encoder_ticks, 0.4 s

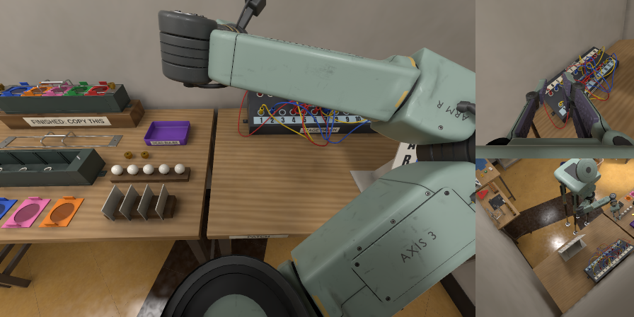R joints 69 116 -55 131 -125 106 110, 698 -75 1179, 83 -51 -24, -57 -74 -36, 28. Torso joints 583. Base. Head -2 47. Camera 236 -3 1312, 68 -2 -73, -3 -100 0
2831,3369,1425,3539,631,3250,3296,28,583,0,0,2048,2026,2583

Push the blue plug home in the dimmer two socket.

2826,3377,1434,3530,637,3255,3291,28,583,0,0,2048,2026,2583
